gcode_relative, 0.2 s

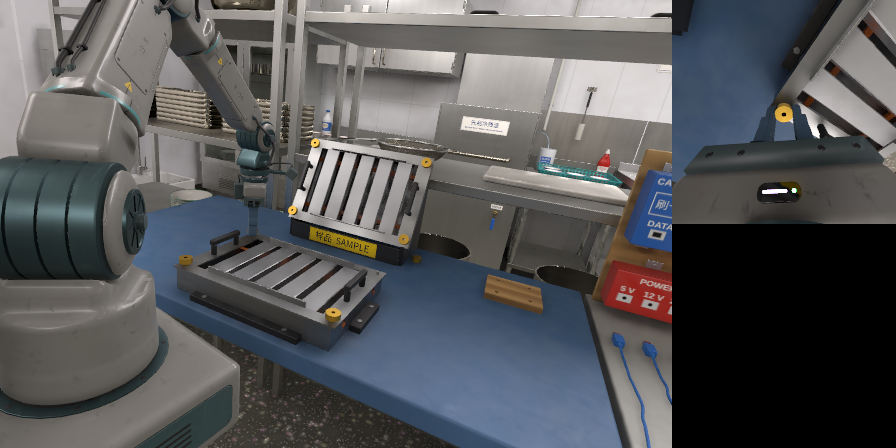R 530 249 888, 0 0 -100, -67 -75 0, 23. Base. Camera -78 -400 1221, 79 53 -32, 58 -81 11

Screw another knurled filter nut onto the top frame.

G91 G1 X0.3 Y0.3 Z-0.1 A0.0 B0.1 C-23.5 S0.0
